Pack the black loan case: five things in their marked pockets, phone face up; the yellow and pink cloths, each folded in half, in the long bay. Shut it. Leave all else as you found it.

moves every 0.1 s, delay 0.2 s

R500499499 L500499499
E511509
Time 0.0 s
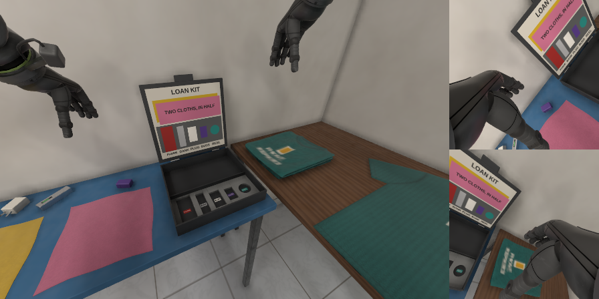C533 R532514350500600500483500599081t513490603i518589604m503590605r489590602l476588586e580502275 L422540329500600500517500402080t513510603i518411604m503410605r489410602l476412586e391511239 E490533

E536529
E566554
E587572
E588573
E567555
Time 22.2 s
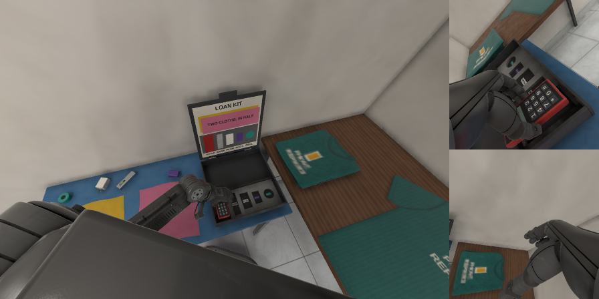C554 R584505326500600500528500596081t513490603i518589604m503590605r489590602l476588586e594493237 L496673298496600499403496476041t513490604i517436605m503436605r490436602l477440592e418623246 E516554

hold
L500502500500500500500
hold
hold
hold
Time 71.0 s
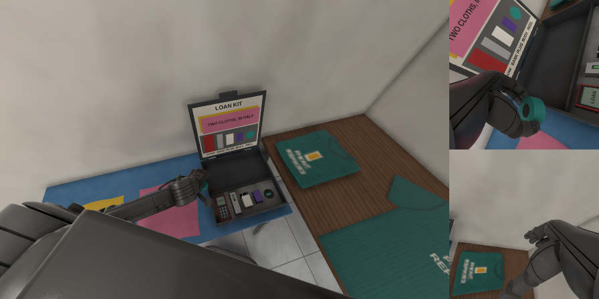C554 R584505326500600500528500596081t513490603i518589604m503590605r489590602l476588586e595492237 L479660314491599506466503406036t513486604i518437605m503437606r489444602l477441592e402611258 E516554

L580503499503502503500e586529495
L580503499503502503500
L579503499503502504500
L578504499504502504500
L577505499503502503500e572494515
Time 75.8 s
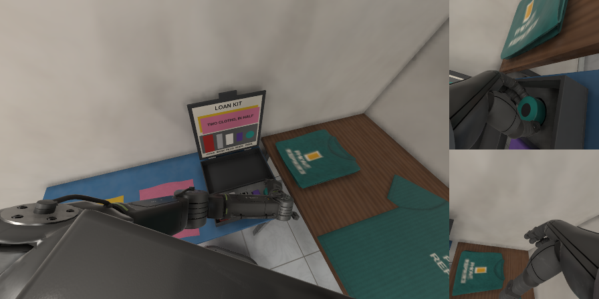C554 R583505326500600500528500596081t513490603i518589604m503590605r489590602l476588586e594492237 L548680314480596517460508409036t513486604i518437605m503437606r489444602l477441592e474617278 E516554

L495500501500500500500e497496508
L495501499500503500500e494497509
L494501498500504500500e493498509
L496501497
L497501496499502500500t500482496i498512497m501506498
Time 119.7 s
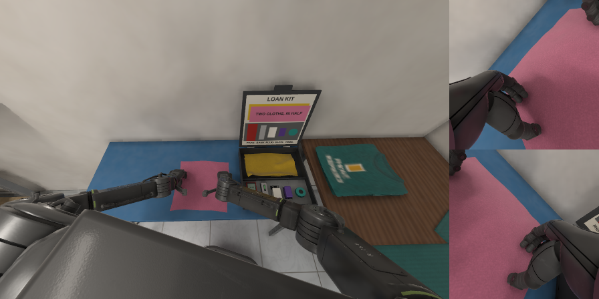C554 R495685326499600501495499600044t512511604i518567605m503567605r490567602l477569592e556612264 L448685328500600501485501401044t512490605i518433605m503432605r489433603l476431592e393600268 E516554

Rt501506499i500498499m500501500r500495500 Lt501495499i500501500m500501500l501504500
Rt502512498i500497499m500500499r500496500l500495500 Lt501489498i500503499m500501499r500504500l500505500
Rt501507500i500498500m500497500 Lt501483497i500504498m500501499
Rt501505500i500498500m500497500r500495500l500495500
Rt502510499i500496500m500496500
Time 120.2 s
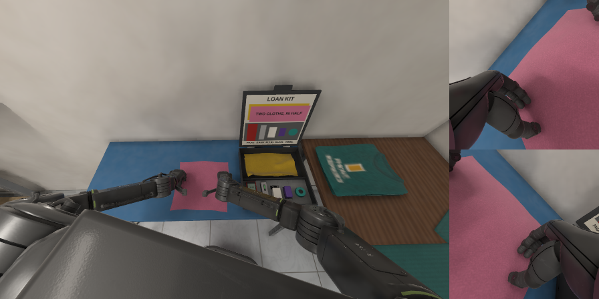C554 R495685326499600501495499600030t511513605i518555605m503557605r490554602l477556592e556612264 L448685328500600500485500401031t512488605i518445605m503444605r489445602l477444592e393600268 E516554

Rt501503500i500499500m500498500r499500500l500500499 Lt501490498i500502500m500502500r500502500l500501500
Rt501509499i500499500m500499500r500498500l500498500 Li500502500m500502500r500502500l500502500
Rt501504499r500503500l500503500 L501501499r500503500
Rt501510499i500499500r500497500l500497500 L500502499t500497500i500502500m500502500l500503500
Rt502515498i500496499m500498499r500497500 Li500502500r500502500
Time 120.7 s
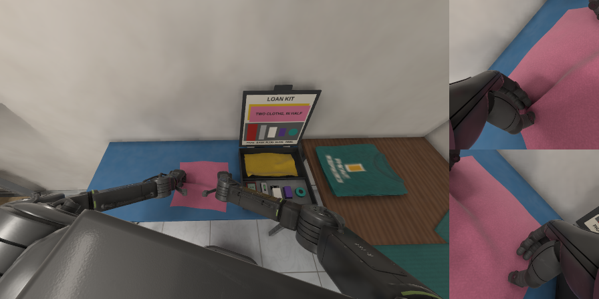C554 R495685325499600501495499600026t512513605i518551605m503552605r489550602l477552592e556612264 L448686328500600501485501401009t513471602i518451604m503447604r489449602l476448592e393600268 E516554

Rt502518497i500495498 Lt500498500r500502500
Rm500498499 Lt500498500i500503500m500502501r500502500l501502500
Ri500497500m500498500r500499500l500498500 Lt500497500r500502500
Rt500499501i500505502m500502501r500504500l500503500 Lt500497499m500503500r500502500l500502500
Rt500500501i500503501m500501501r500499500l500499500 L500503497t500497499i500503499m500503500r500502500l500502500
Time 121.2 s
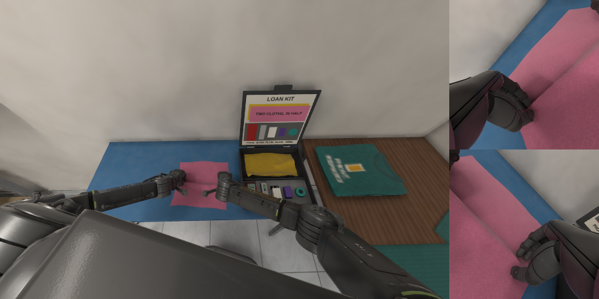C554 R495686326499600501495499600010t513526603i518546603m503550604r490547602l476549592e555612264 L448686328500600501485501401004t513468602i518453604m503449604r489453602l477451592e393600268 E516554

R501501499t500505500i499500500m500499500r500498500l501498500 Lr500502500
R501502499t501507499i500497500m500498500 L500502497t500499500i500502500
Lt500500501
R501503499m500497500r500498500l500498500 Lt500501500l500501500
Rt500502500r500498500l500498500 Lt500502501i500501500m500503500r500501500
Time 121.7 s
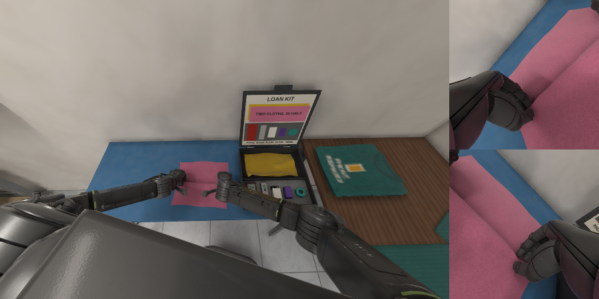C554 R495686325499600502495498600006t513529603i517547604m503549604r490546602l477547592e555612264 L448686328500600502485502401003t513467602i518454604m503449604r489455602l477453592e393600268 E516554

R501502498t499500500r500497500l500498500 Ll500502500
Rt499499500l500498500 Lt499503501i500499500
Rt499498501i500500501 Lr500501500
Rt499497501i500501501m500499501 Lt499503501i500499501
Lt499504501
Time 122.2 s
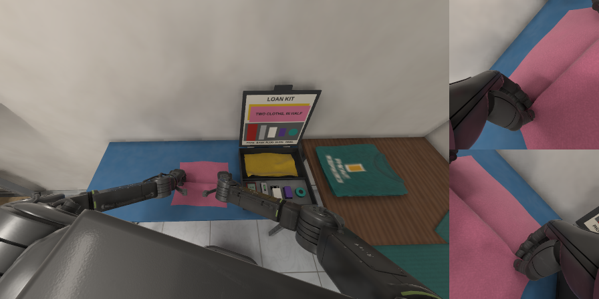C554 R495686326499600502495498600002t513531603i517545604m503547604r490542602l477544592e555612264 L448685328500600502485502401004t513469603i518454604m503449605r489456602l477455592e393600268 E516554

R501503498r500499500l500499500 Lm500502501
Lm500502500
hold
Rt500498501
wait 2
R501504498t500502500i500499500m500498500 L500504497t500498500i500501500m500503500
R501504498499500499500t500506498i500496499m500496499r500499500 Lt501493498i500503499m500504499
Rt500507498l500499500 L500504497499499500500i500504499m500505499r500501500
Lt501493498l500501500
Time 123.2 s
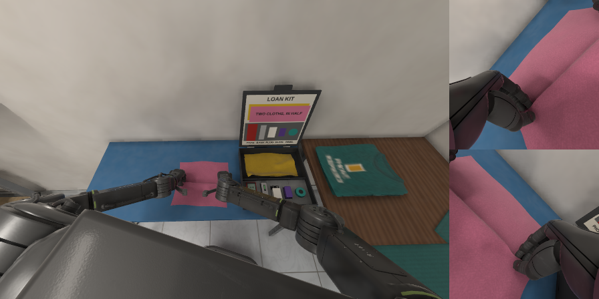C554 R495685326499600502495498600003t513531604i517545605m503547605r490541602l477543592e555612264 L448685328500600502485502401006t513471604i518454605m503449605r489457602l477455592e393600268 E516554

Ri500496498 L500503497
R501502497t500507498m500498499r500499500l500499500 L500502497r500501500
R501500498 L500500497t500495499i499505498m500502500r500501500l500501500
R501498498 L500498497
R501494498 L500494498r500501500l500501500
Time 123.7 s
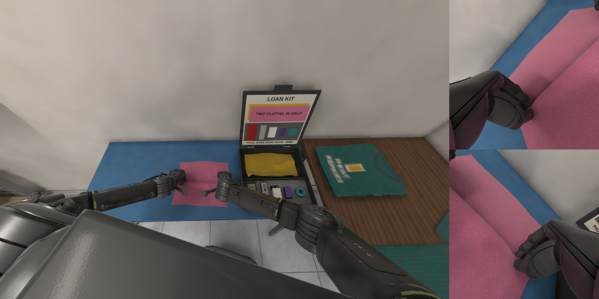C554 R495685326500600502495498600000t513532603i518544605m503545605r490540603l477542592e555612264 L448685328501600501486501401000t513467603i518454605m503454604r489458602l477456592e394600268 E516554

R501489498 L500489498t500495498i500506498r500501500l500501500
R500486498 L501486499
R501486499 L501486499r500501500
R501489499 L501489499
hold
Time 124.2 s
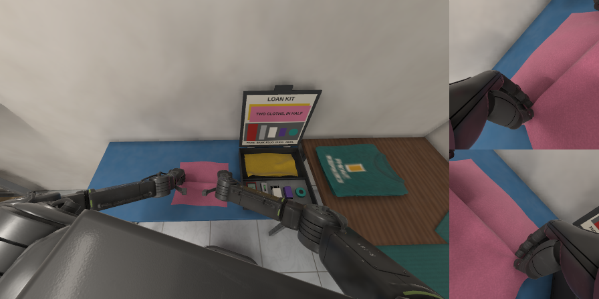C554 R495682325500600501495499600000t513532603i518544605m503545605r490540602l477541592e557612264 L449682327500600501486501401000t513466603i518455605m503455604r489459602l477458592e392598267 E516554

Ll500501500
Lm500501500
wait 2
R500489499 L500489499
R500477499 L500477499
R500461499e513490509 L500461499
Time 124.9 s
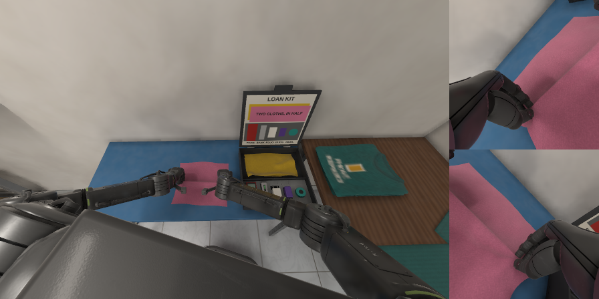C554 R495680325500600501495499600000t513532603i518544605m503545605r490540602l477541592e558611264 L449680327500600501486501401000t513466603i518455605m503456605r489460602l477459592e391597268 E516554

R501449499e516486512 L501449499
R501441499e516484514 L501441499
R501437499e514483515 L501437498
R501437499e511482515 L501437498
R501439499e511472523 L501440498
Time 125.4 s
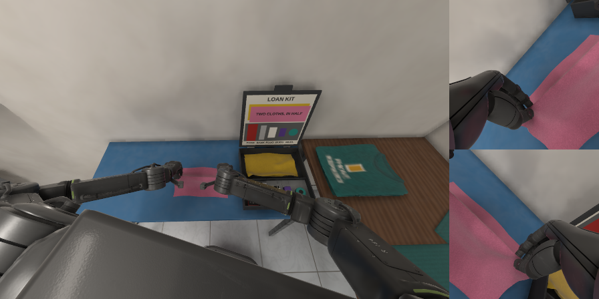C554 R495662325500600502495498600000t513532603i518544605m503545605r490540602l477541592e565606268 L448662327500600501486501401000t513466603i518455605m503456605r489460602l477459592e384584270 E516554

R500449499e511461530 L501449498
R500461498e510456531 L500462498
R501477499e506467522 L501477499
Re503481512
hold
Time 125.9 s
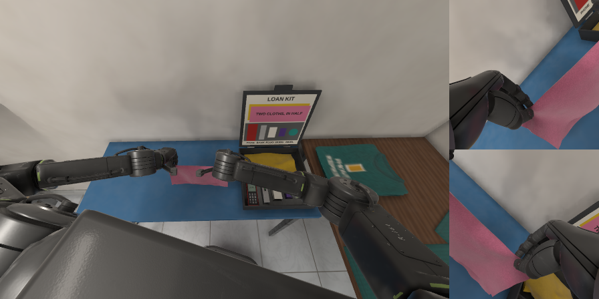C554 R495642325500600502494498600000t513532603i518544605m503545605r490540602l477541592e569596277 L449642327500600501486501401000t513466603i518455605m503456605r489460602l477459592e380572273 E516554

R501498498
hold
hold
hold
hold
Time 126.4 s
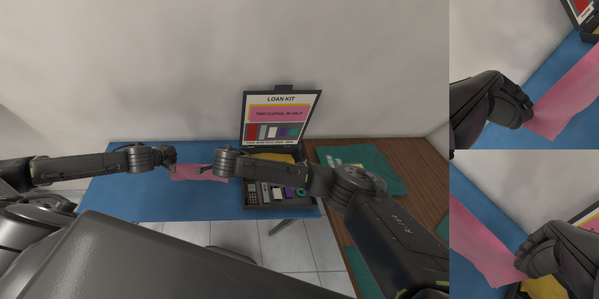C554 R495639325500600501494499600000t513532603i518544605m503545604r490540602l477541592e570591279 L449639327500600501486501401000t513466603i518455605m503456605r489460602l477459592e380571273 E516554

hold
hold
hold
hold
hold
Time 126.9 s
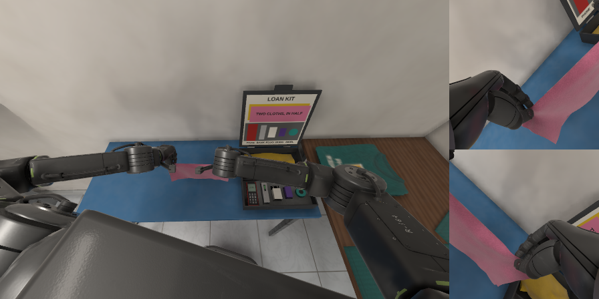C554 R495639325500600501495499600000t513532603i518544605m503545604r490540602l477541592e570591279 L449639327500600501486501401000t513466603i518455605m503456605r489460602l477459592e380571273 E516554

hold
hold
hold
hold
Rt501506498
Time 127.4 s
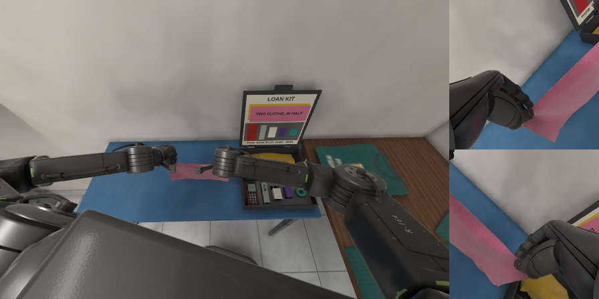C554 R495639325500600501495499600000t513532603i518544605m503545604r490540602l477541592e570591279 L449639327500600501486501401000t513466603i518456605m503456605r489460602l477459592e380571273 E516554

hold
hold
R510499503501500500500e508492502 L510498502501500500500
R522499509503500500500e518485502 L521498507503500500500
R539499517505499501500e531483498 L538499515505499500500
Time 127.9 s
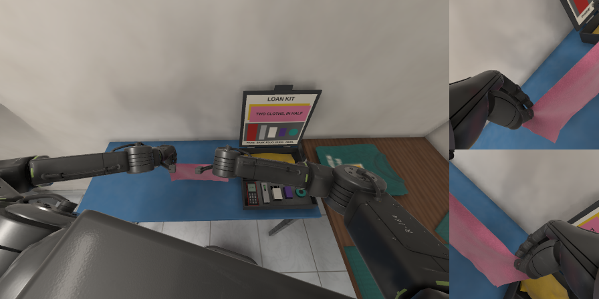C554 R495639325500600501495499600000t513532603i518544605m503545604r490540602l477541592e570591279 L449639327500600501486501401000t513466603i518456605m503456605r489460602l477459592e380571273 E516554

R552500522506499501500e541485491 L552500521507499500500
R563500527508499501500 L563499525509499499500
R569500530509499501500 L569499527510499499500
R572499531510498501500 L572498528510498499500e565553527
R573499532510498501500 L573499529510498499500e570543528
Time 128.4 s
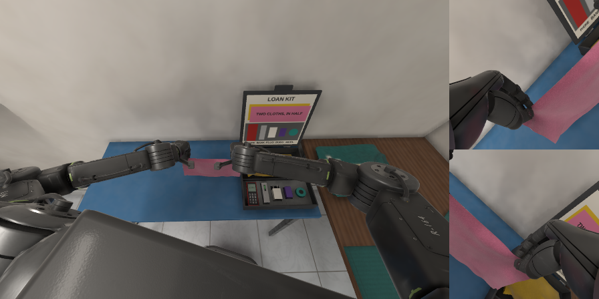C554 R510639333499600508494492599000t513532603i518544605m503545604r490540602l477541592e582586277 L464639334501600507487507401000t513466603i518456605m503456605r489460602l477459592e391590277 E516554

R573499531510498501500 L574498529511498499500e572534527
R573500532510498501500 L574498529511499499500
R573500531510498501500 L573499529511499499500
R573500531510499501500 L573499529511499499500
R573499531510499501500 L573499529511499498500
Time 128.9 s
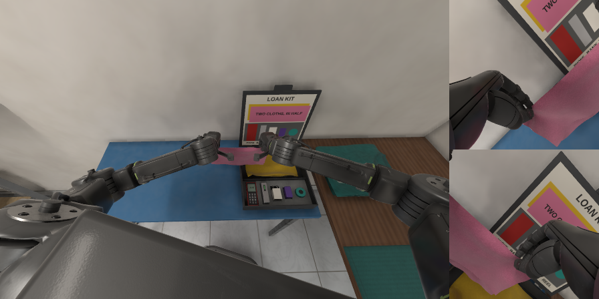C554 R542639348497597523491477597000t513532603i518544605m503545604r490540602l477541592e601581266 L496639348502598522490522403000t513466603i518456605m503456605r489460602l477459592e424609290 E516554

R571501531510499501500 L571500528511499498500e572499515
R563507530510499501500 L562506527511499498500e565495511
R552515527511499501500 L551515524511499499500e556494506
R534526521511499500500 L534527520511499499500e542498499
R519535514511500500500 L519535514511500499500e530501495
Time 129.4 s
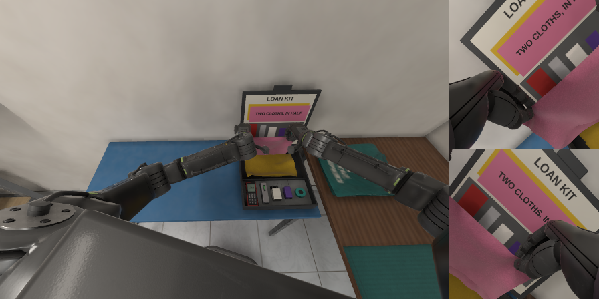C554 R568640361495594534490465593000t513533603i518544605m503545604r490540602l477541592e605580261 L522640360502594534492535406000t513466603i518456605m503456605r489460602l477459592e447611295 E516554

R507538501508500500500 L508537502509500498500
R502536488506501501500 L502535489507501498500
R500531477 L499530478
R499527470502501500500 L499527471
R500526467 L499526468
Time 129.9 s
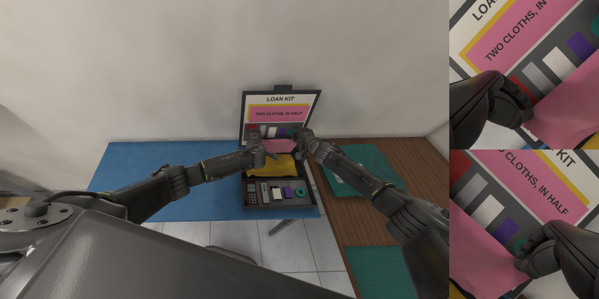C555 R578653366494589546489454588000t513533603i518544605m503545604r490540602l477541592e598594258 L532652365503588547493547412000t513466603i518456605m503456605r489460602l477459592e460611292 E516554

R499527466 L499528467
R499529467 L499529467
R499529467 L500529467
R500528469 L500528469
R500526471 L499526471e505506487
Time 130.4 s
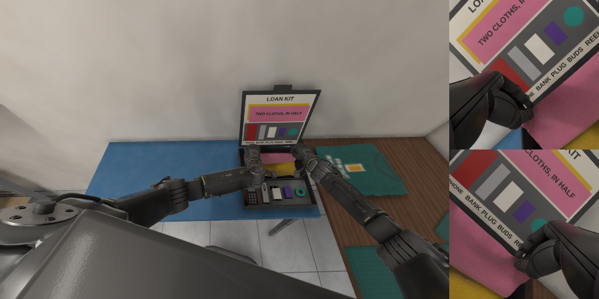C554 R578664354494588547489452587000t513533603i518544605m503545604r490540602l477541592e595606246 L532664353504587548493548413000t513466603i518456605m503456605r489460602l477459592e459617285 E516554

R499524474 L499524474e505505489
R499522476 L499522476
R499519479 L500519479
R499516482 L499516482
R499510488 L499511488
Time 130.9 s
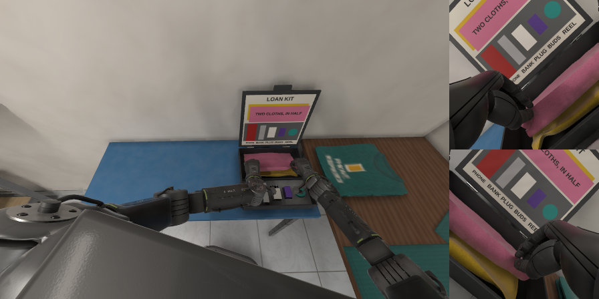C554 R579676342494588547489452587000t513533603i518544605m503545604r490540602l477541592e591614236 L532675341504587548493549413000t513466603i518456605m503456605r489460602l477459592e461620279 E516554

hold
L499502497499500500500
R499500499 L499500499
hold
hold
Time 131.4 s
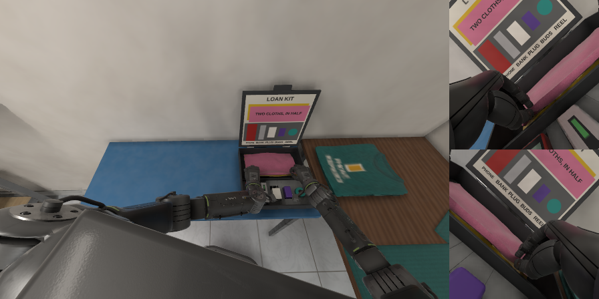C554 R579680338494588547490452587000t513533603i518544605m503545604r490540602l477541592e588616232 L532680337504588548493548413000t513466603i518456605m503456605r489460602l477459592e462621276 E516554

R499498501t501504499i499497500m501499500r500502500l500501500 L499498500t501496499i499504499m500500499r500499500l500498500
Rt500498500i500503501m501504501r500507500l499506501 L499498501t500502500i500497500m500495500r500492501l499493500
R499497503t500492501i500510501m500510501r500515500l499514500 L499497503t500509501i500490500m500490500r500487501l499486501
R498497503t500490501i500512500m500511500r500512500l500516500 L499497503t500511501i500488500m500489501r500483501l500487500
R498494503m500508500r500507499 L499495503r500489500
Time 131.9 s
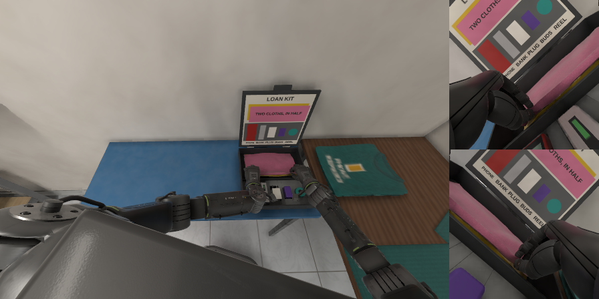C554 R579680338494588547490452587001t513532603i518545605m504547605r490543602l476544592e588616232 L532680337504588548493548412001t513467603i518455605m503453604r489456602l476455592e462621276 E516554

R498491501r500506500 L500492502t500505501r500495499l501495499
R499485499t500497500 L499485500r500499499l501496499
R500479497t500499500 L499479497
R500469496 L499470495
R500463495 L498463494
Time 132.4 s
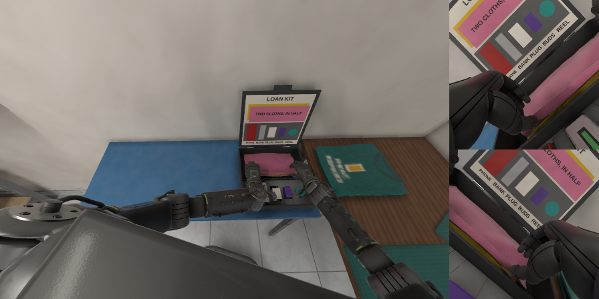C554 R578677339494588547490452587021t513522604i517556605m504556605r490556602l476559592e590615233 L532676338504588547493548412021t513478605i518443605m503444605r489443602l477442592e461621277 E516554

R497462496 L497461495
R494464497500500500500 L492464496
R489457500499501499500 L478466496498501501500e473504495
R486447501499502498500 L461468495496502501500e460508484
R482437501499502498500e527468509 L442475494494503501500e448511468
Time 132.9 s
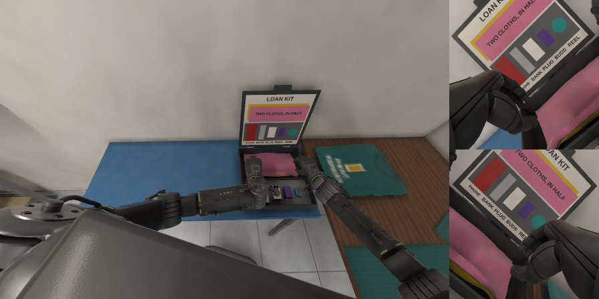C554 R578662338495588547490452587022t513522604i517556605m504556605r490557602l476559592e600608230 L531662336504588547493547412022t513478605i518443605m503444605r489443602l477441591e455621278 E516554

R480431500499502498500 L429484493494503501500e439508462
R480427500499502498500 L421490492493503501500
R480426501498503497500 L419493491493504501500
R480426503 L423495491493504501500
R480426506498503497500 L430496492493504501500
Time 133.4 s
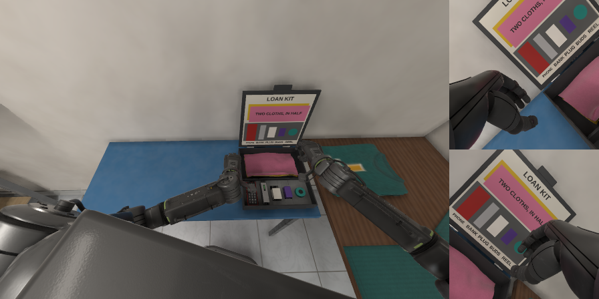C554 R571636339499589546492454588022t513522604i517556605m504556605r490557602l476559592e610596233 L506654333505592538488539408022t513478605i518443605m503444605r489443602l477441591e433624267 E516554

R480427512 L444497493494503501500
R479429520499503497500e495478542 L459497495495502501500e461477500
R480434530499503497500 L476498497e477485502
R481440540499503497500 L488499498
R482449551498503497500
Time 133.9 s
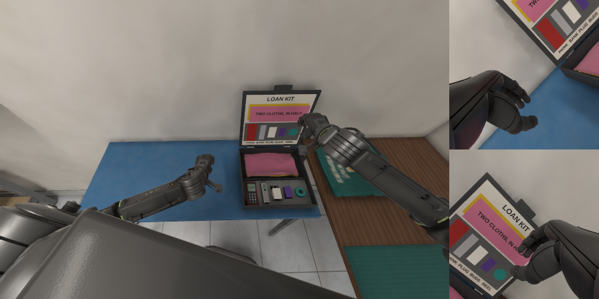C554 R564606344504589544494456590022t513522604i517556605m504556605r490557602l476559592e613587244 L482653330506595530484530406022t513478605i518443605m503444605r489443602l477441591e408614263 E516554

R483457558499503497500
R485466564499503497500
R487474567500503497500
R489486563500503497500
R491497555500503497500e458482536
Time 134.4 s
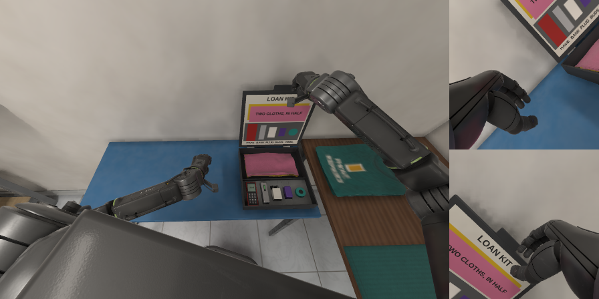C554 R557587366510591541496459591022t513522604i517556605m504556605r490557602l476559592e601578267 L480653330505596529483530406022t513478605i518443605m503444605r489443602l477441591e405612263 E516554

R494509540
R497518527
R499525514
R500529507
R501529502
